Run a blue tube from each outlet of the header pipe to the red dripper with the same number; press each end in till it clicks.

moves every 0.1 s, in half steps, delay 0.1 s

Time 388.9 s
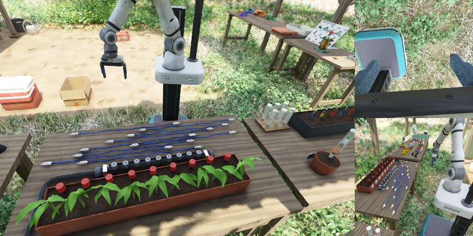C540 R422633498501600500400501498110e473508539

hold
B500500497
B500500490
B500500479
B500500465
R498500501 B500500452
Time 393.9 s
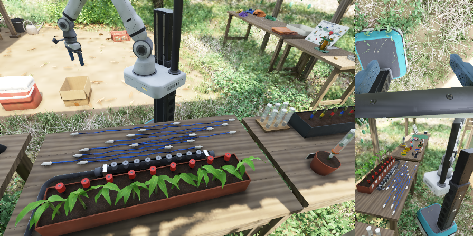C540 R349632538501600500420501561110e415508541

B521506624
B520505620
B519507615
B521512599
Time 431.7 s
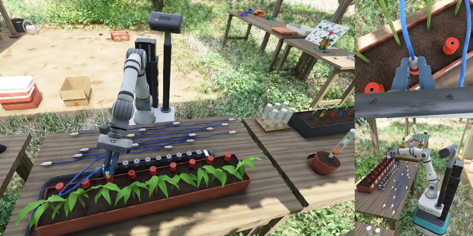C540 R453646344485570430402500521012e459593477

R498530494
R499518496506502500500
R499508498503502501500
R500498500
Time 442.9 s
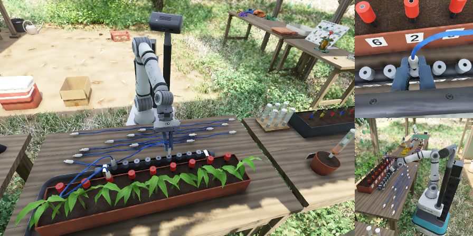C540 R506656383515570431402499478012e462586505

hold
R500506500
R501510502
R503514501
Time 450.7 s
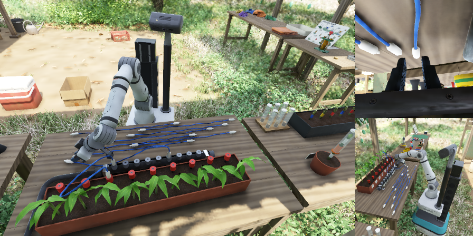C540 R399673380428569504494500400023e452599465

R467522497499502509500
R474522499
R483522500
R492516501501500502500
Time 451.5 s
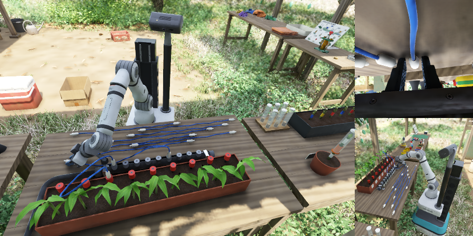C540 R393679380425566505493500400023e450602461

hold
hold
hold
hold
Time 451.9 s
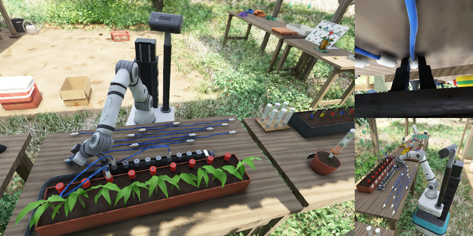C540 R393679380424565505493500400012e450602461

hold
R499494498
R499484498499500498500
R504468500499500496500
R514454503498502494500
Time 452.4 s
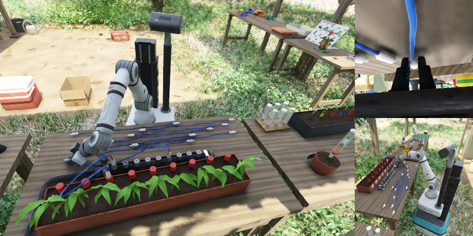C540 R393676380425566505493500400012e450601463

R527438505495504491500
R540430504493506486500
R554426508490508480500
R565426510487510477500
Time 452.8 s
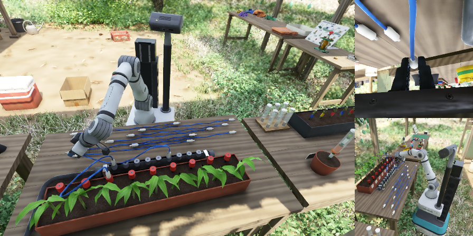C540 R401661381433574504489495401012e452597469

R573424512487512475500
R576424510486512473500
R578424510485512471500
R579424511485512471500
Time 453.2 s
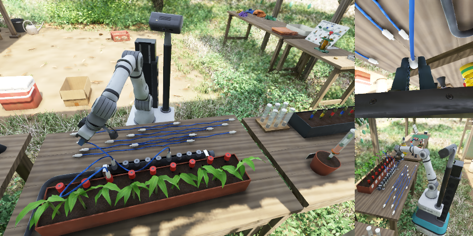C540 R418645383448586500479488403012e455593476

R578424510485512471500
R578424510485512471500
R579424507485512471500
R579424505485512471500
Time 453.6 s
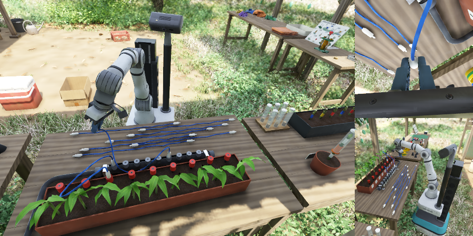C540 R433630385465593495468483407012e457592480

R580430496484512469500
R582436485484512469500
R583444471484512469500
R585452460484512469500
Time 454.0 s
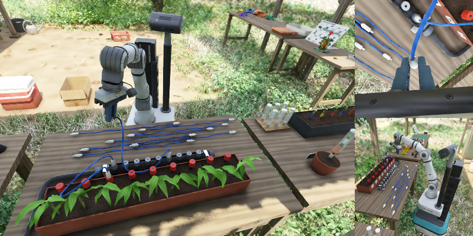C540 R451615383485598486456481412012e458592479

R587462453484514469500
R588470448484514468500
R586478449484512468500
R580482451482512468500
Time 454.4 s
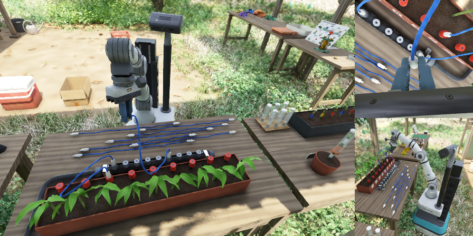C540 R470607373505597475443483420012e461597469

R566490448483512470500
R546496447483512470500
R520510444484512469500
R498522449484512469500
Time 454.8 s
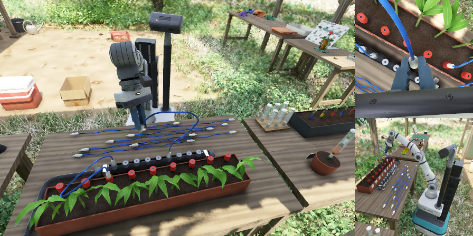C540 R483606362524590462432487427012e462600464

R474548458483512472500
R458570473485512476500
R454580481487510477500
R460584483489508481500
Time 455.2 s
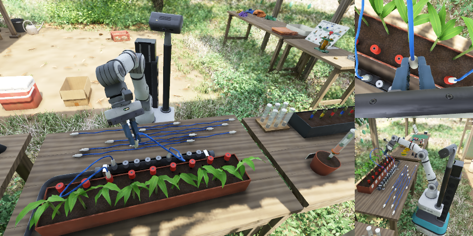C540 R477617354537579451424495435012e458595472

R471578485491508486500
R483570487494506489500
R493558488
R500546489
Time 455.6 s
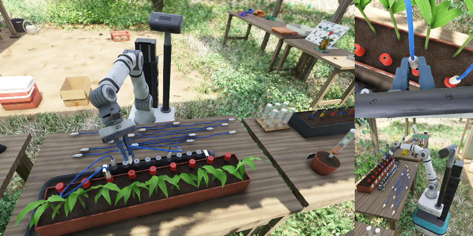C540 R472633350542571444421499439012e455593476

R506530493500500500500
R505520496
R502510499
hold
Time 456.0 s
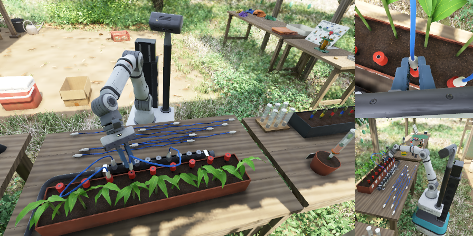C540 R473640349543571444421499439012e455594475

hold
hold
hold
hold
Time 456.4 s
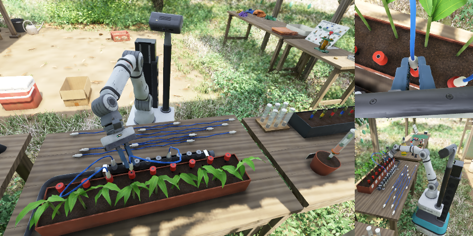C540 R472640349543571444421499439012e455594475

hold
R498506501
R497514499
R497520499
R500520500
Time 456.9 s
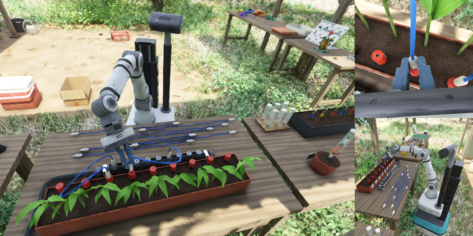C540 R472642349543571444421499439012e455594475

R500514500
R500508500
hold
R499506498
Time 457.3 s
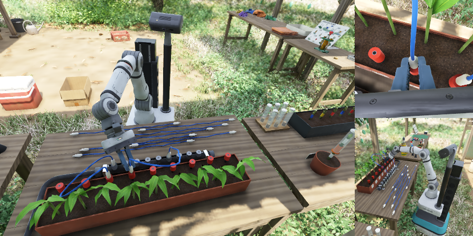C540 R472644349543571444421499439012e455594475

hold
hold
R501514497501500502500
R501526497503500503500
R502536495
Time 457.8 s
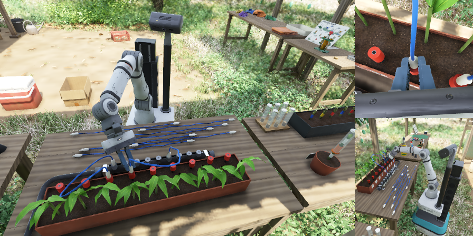C540 R472645349542571444421499439012e455594475

R502546495506500504500
R502546493
R502540493
hold
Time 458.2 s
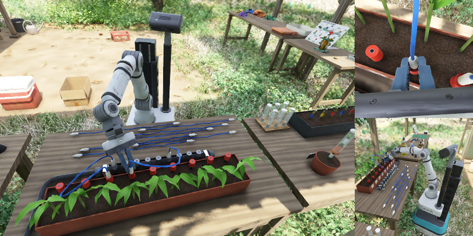C540 R472646349542571443421498439012e455594474

hold
R500530496505500502500
R500518496
R499506498503500501500
R497496499500500500500
